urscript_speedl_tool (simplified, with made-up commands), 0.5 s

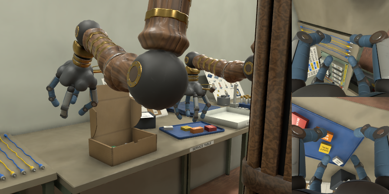R 230 337 1378, 0 100 -1, -99 0 -12, 94, tips 0 -57 178, 57 0 179, 0 57 179, -56 0 179. L -268 201 957, -35 87 36, 93 35 6, 70, tips 0 45 179, 45 0 179, 0 -44 179, -44 0 178. Base. Camera 442, 0 17 99, 100 0 0

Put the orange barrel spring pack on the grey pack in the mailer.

right: speedl(in_tool([-0.074, -0.079, 0.079, 0.00, 0.00, -0.13]), a=5)
right: rq_move(131)
right: set_thumb([0.000, 0.000, 0.000])
right: set_index([0.000, 0.000, 0.000])
right: set_middle([0.000, 0.000, 0.000])
right: set_ring([0.000, 0.000, 0.000])
left: speedl(in_tool([0.001, 0.001, -0.001, 0.00, 0.00, 0.00]), a=5)
left: rq_move(164)
left: set_thumb([0.000, 0.000, 0.000])
left: set_index([0.000, 0.000, 0.000])
left: set_middle([0.000, 0.000, 0.000])
left: set_ring([0.000, 0.000, 0.000])
set_base([0.000, 0.000, 0.000])
